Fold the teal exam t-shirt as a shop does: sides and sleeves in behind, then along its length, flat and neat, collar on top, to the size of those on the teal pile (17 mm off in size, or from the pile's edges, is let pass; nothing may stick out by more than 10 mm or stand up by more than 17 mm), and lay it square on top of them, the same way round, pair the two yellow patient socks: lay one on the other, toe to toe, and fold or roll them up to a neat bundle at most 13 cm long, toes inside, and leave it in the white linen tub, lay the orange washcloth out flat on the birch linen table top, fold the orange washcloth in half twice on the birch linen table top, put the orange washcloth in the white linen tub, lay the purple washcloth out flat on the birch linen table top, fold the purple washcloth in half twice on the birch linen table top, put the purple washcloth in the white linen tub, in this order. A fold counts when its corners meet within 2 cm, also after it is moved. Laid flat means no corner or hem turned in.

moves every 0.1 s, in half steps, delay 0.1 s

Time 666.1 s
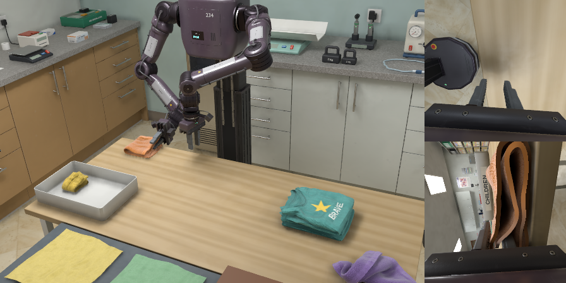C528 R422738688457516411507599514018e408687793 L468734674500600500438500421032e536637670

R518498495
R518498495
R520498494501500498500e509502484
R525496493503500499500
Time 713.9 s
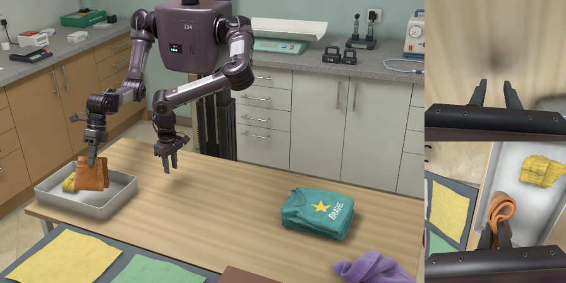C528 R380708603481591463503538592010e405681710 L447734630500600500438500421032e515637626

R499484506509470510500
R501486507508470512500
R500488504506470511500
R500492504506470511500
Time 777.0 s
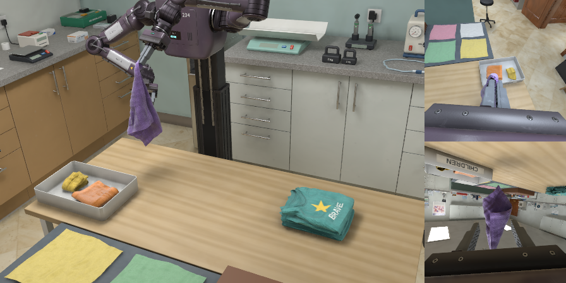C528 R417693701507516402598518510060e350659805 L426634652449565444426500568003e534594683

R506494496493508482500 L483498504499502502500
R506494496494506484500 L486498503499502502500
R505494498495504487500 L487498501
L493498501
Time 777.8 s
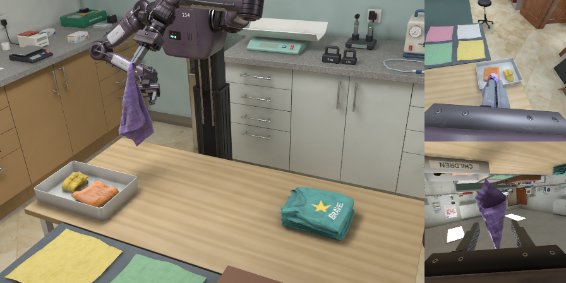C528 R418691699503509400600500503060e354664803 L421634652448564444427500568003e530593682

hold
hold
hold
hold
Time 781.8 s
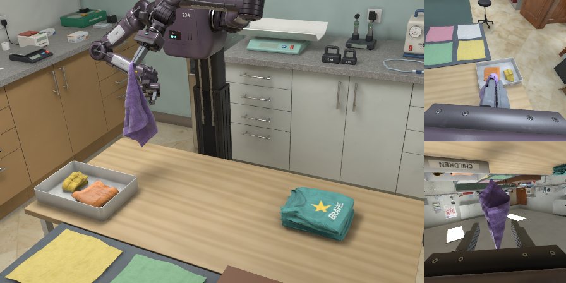C528 R418691699503509400600500503060e354664803 L421634652448564444427500568003e530593682

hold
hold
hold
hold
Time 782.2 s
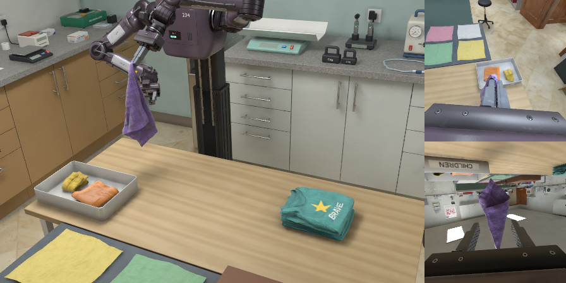C528 R418691699503509400600500503060e354664803 L421634652448564444427500568003e530593682

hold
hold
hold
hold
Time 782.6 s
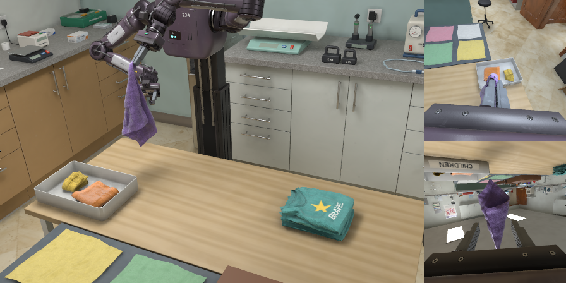C528 R418691699503509400600500503060e354664803 L421634652448564444427500568003e530593682

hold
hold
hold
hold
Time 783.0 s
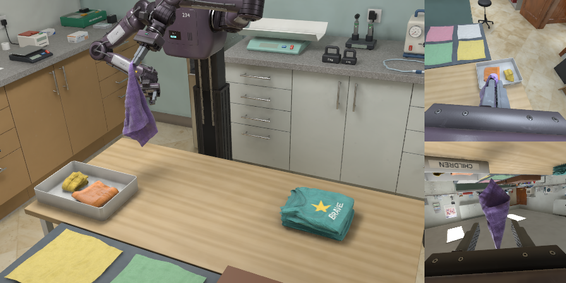C528 R418691699503509400600500503060e354664803 L421634652448564444427500568003e530593682

R500498496498498499500 L500498500500508500500
R496498489 L500498496500516500500
R494498484498496499500 L500496489499522502500
R495500482498494499500 L501496487499526502500
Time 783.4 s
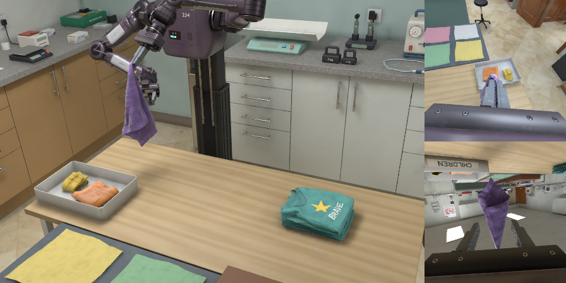C528 R417691698504508400600500504060e354664802 L421634651445565447431500573003e532595682

R494498480497492501500 L500498489500528500500
R491496476496492500500 L500498489498530499500
R489498476496492498500 L499498488499532502500
R489496476496492498500e489484484 L499498488499534502500
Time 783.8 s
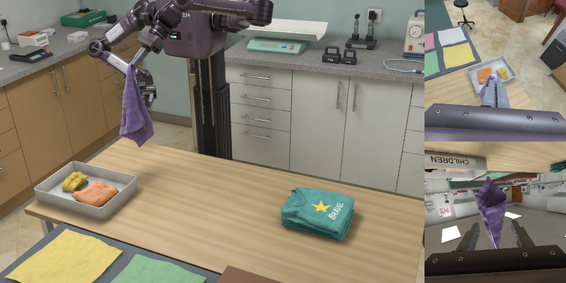C528 R416691693509506401600500509060e352661801 L421634648435564460448501585003e539599682

R491496476496492500500 L501498487500534500500
R491498476496492500500 L501498487500532500500e502500501
R489498476498492499500 L500496489500532500500e496498498
R490496478498492499500 L502496490500532500500
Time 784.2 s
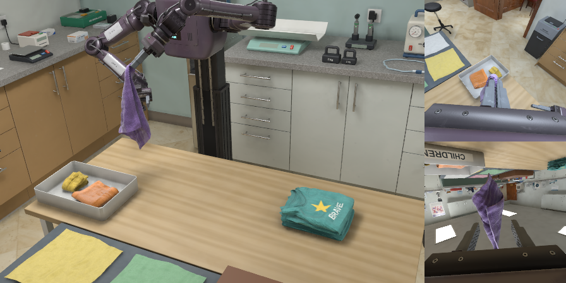C528 R413690687515503401599500515060e350658799 L420634645427564477470500596003e542602682

R491496481496492500500 L501500492500530500500
R493498482497494501500 L501498492500526500500
R494496484498494499500 L501498494500522500500
R494498489498496499500 L502498495500518500500
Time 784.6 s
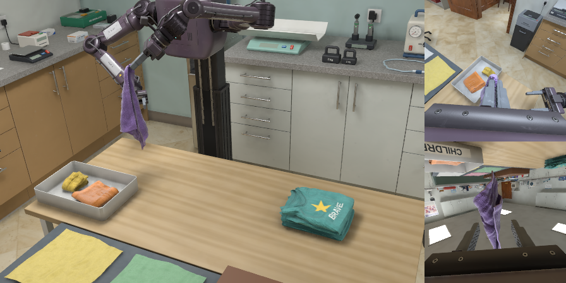C528 R411690681521501402598500521060e349656797 L420633642424564494493500600003e540602682

R498498495498498499500
L501498503
R501498503
hold
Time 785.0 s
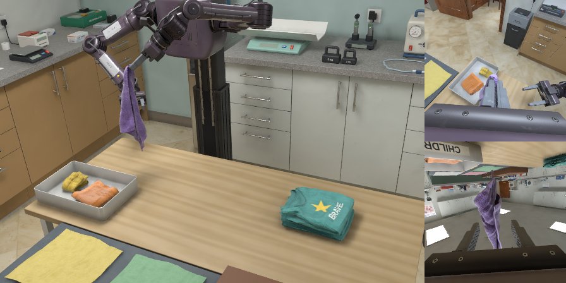C528 R410690679523500403597499523060e349656796 L420633641423564500501500600003e538602681

hold
hold
L501498503500502500500
hold
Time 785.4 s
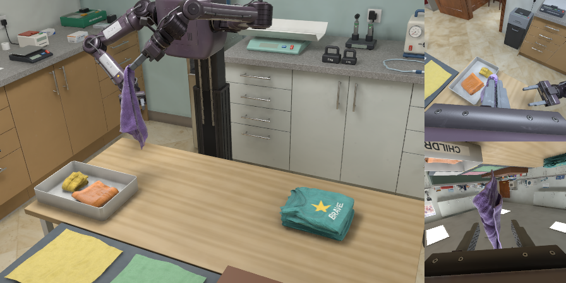C528 R410690679523500403597499523060e349656796 L420633641423564500500500600003e538602681

hold
hold
hold
hold
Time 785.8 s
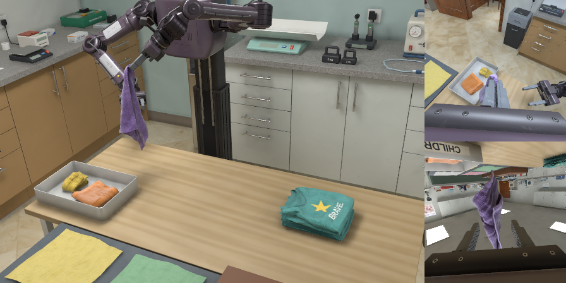C528 R410690679523500403597499523060e349656796 L421633641423564501501500600003e538601681

hold
hold
hold
hold
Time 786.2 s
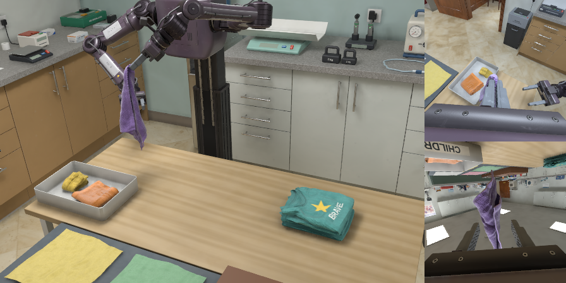C528 R410690679523500403597499523060e349656796 L420633641423564501501500600003e538601681

hold
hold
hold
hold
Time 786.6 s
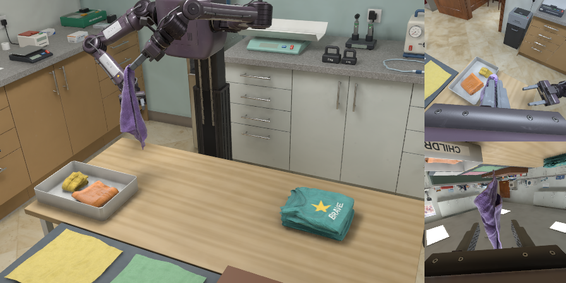C528 R410690679523500403597499523060e349656796 L420633641423564501501500600003e538601681

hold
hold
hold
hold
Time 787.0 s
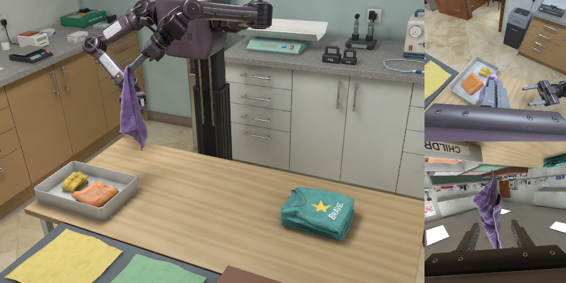C528 R410690679523500403597499523060e349656796 L421633641423564501501500600003e538601681

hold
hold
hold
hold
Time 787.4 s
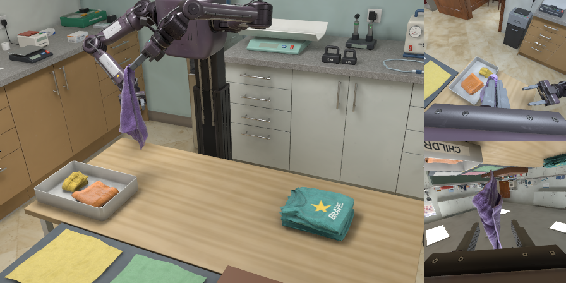C528 R410690679523500403597499523060e349656796 L421633641423564501501500600003e538601681

R503496493502498501495
R506494481504498502500
R508494473504500502500
R508496471505498502500
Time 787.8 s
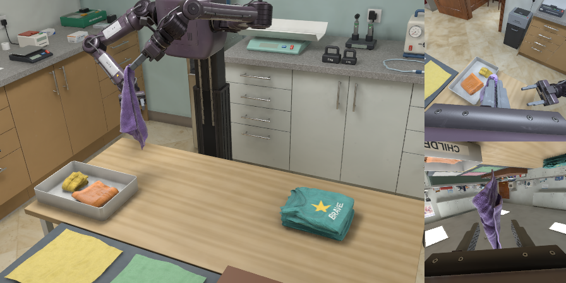C528 R410689677524501403597500524060e349655795 L420633641423564501501500600003e538601681

R510494467505498502495
R511494465505498502500
R512498464507498503495
R511496461505498502500
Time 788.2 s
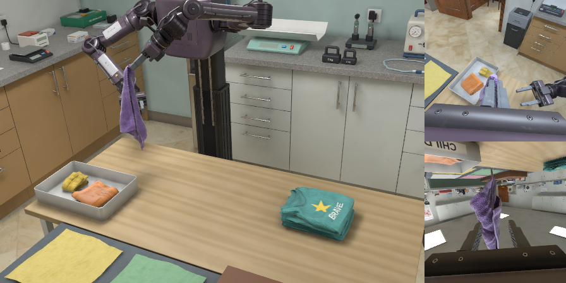C528 R413689669525506403597500525050e350656790 L420633641423564501501500600003e538601681

R511498461505498502495e509496460
R512500462e509496458
R512502462504500500500
R512502464504500500500
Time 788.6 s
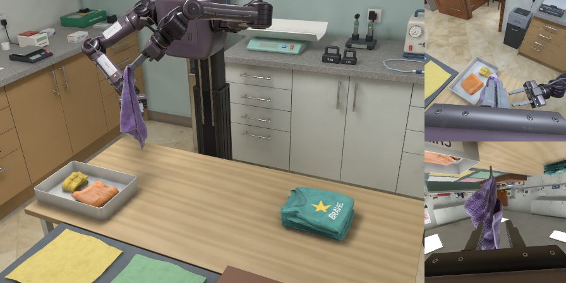C528 R415688660526509404597501526040e352655782 L421633641423564501501500600003e538601681

R510500467504498502500
R510502472504498502500
R509502475
R507502479502500501500
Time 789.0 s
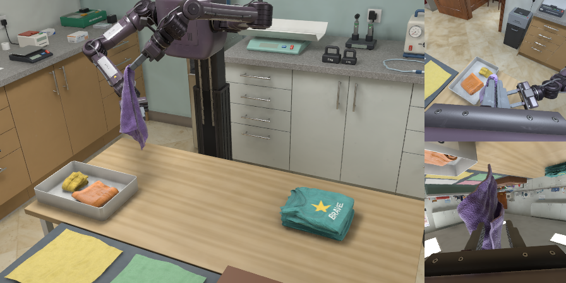C528 R417689652527513404596500527040e354656775 L421633641423564501501500600003e538602681

hold
hold
hold
hold
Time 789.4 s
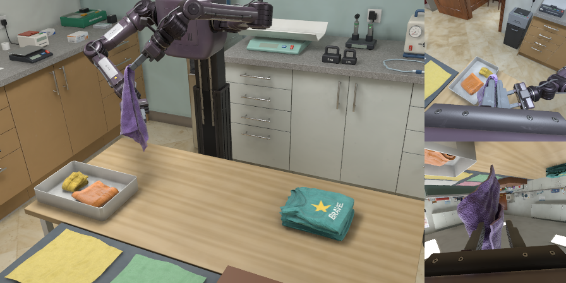C528 R418690649527514405596500527040e356656773 L421633641423564501501500600003e538602681

R499498502
hold
hold
R501498503
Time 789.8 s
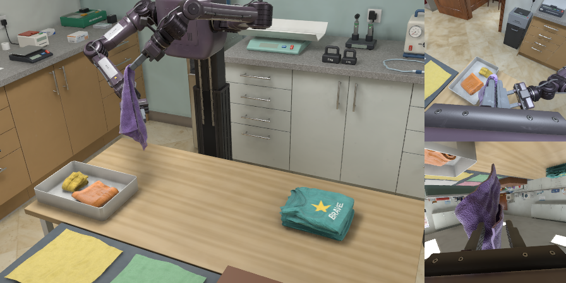C528 R418690649527514405596500527040e356656773 L421633641423564501501500600003e538602681

hold
hold
hold
R498498504
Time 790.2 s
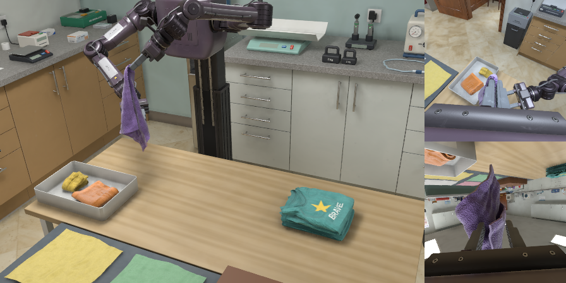C528 R418690649527514405596500527040e356656773 L421633641423564501501500600003e538602681

hold
hold
hold
hold
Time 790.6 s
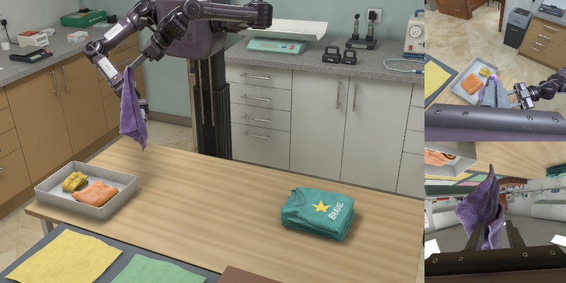C528 R418690649527514405596500527040e356656773 L421633641423564501501500600003e538602681

hold
hold
hold
hold
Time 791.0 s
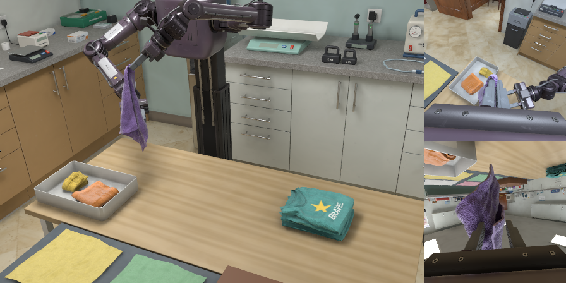C528 R418690649527514405596500527040e356656773 L421633641423564501501500600003e538602681

hold
hold
hold
hold
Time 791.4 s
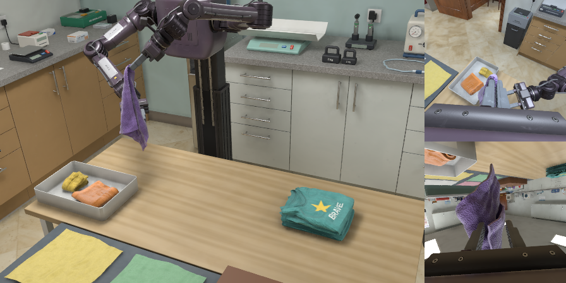C528 R418690649527514405596500527040e356656773 L421633641423564501501500600003e538602681

R500500504500500500495
R501500503
hold
hold
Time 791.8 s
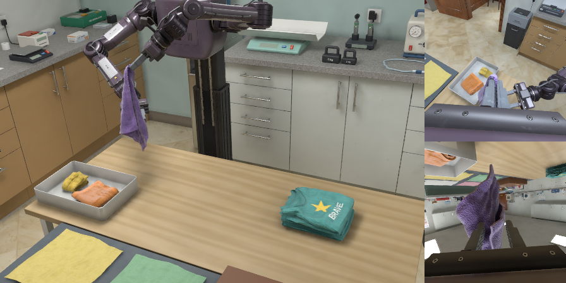C528 R418690649527514405596500527040e356656773 L421633641423564501501500600003e538602681

R499498502500500500495
hold
R499498502500500500495
hold
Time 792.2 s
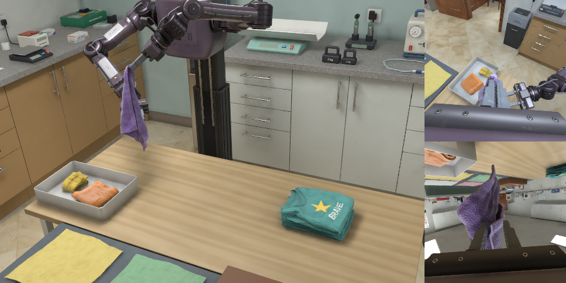C528 R418690649527514405596500527030e356656773 L421633641423564501501500600003e538602681

R501498503500500500497
hold
R502498501
R500498500
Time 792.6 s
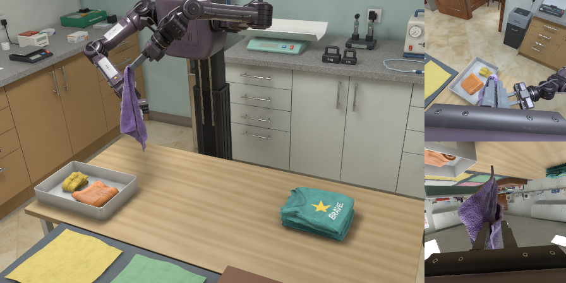C528 R418690649527514405596500527022e356656773 L421633641423564501501500600003e538602681

R501498498
hold
R500498500
R500498500
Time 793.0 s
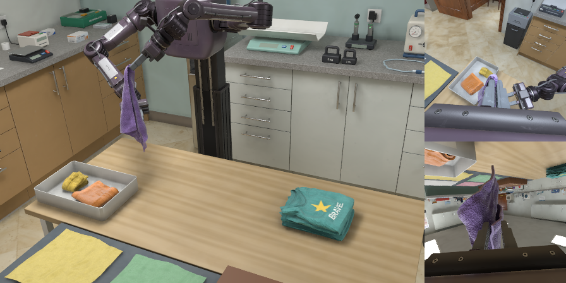C528 R418690648527514405596500527022e356656772 L421633641423564501501500600003e538602681

R503498499
hold
R500500500
hold
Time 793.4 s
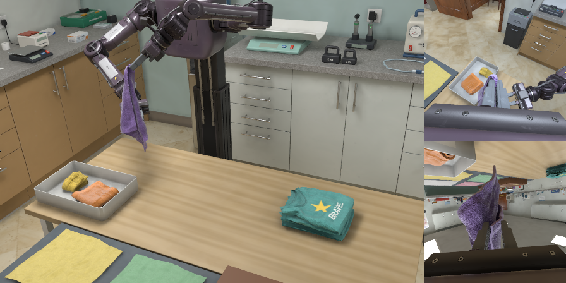C528 R418690647527514405596500527022e356656772 L421633641423564501501500600003e538602681

hold
hold
hold
hold
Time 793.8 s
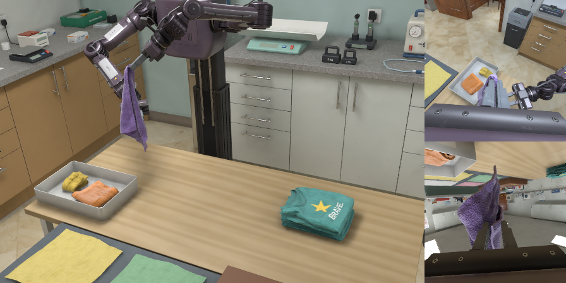C528 R418690647527514405596500527022e356656772 L421633641423564501501500600003e538602681

hold
hold
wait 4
R501498503500500500495
hold
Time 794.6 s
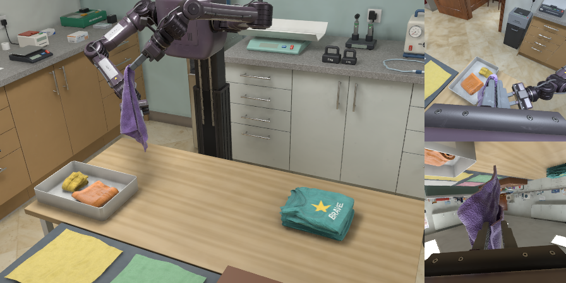C528 R418690647527514405596500527022e356656772 L421633641423564501501500600003e538602681

hold
R498498504498500499495
hold
R499498502500500500496
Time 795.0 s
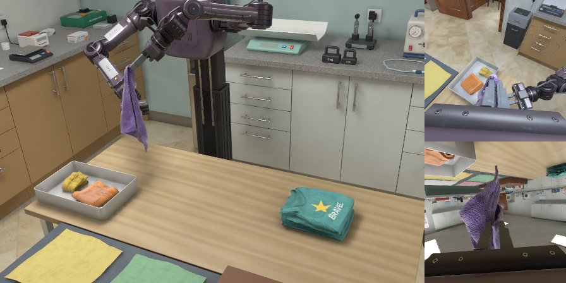C528 R418690647527514405596500527012e357657772 L421633641423564501501500600003e538602681

R501498503
R501498503500500500497
hold
hold
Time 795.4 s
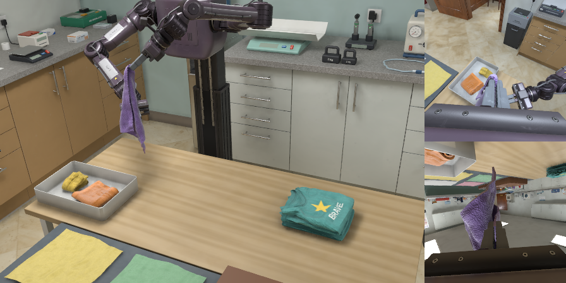C528 R418690647527514405596500527003e357657772 L421633641423564501501500600003e538602681

hold
R501498503500500500497
hold
hold
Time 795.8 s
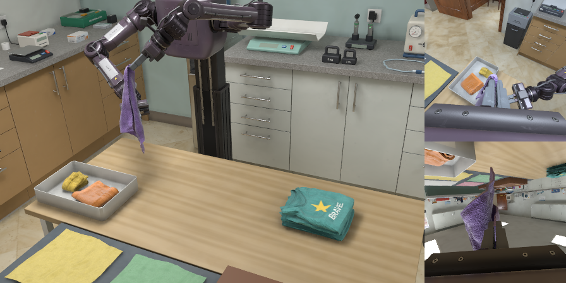C528 R419690647527514405596500527002e357657772 L421633641423564501501500600003e538602681

R498498504500500500504
hold
hold
hold
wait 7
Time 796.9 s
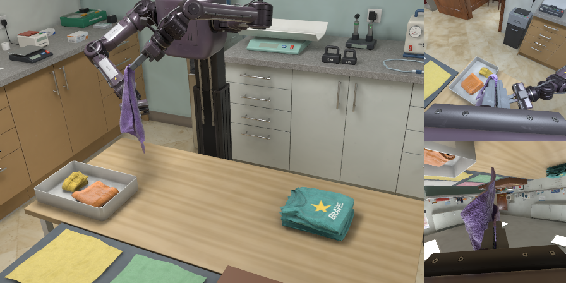C528 R418690647527514405596500527003e356657772 L421633641423564501501500600003e538602681

hold
R495496507500498504500 L501500503504496500500
R487492510503498508500 L503500503511492500500
R482490512504500511500 L503500503514490502500
R481492514506500511500 L503502503514488502500
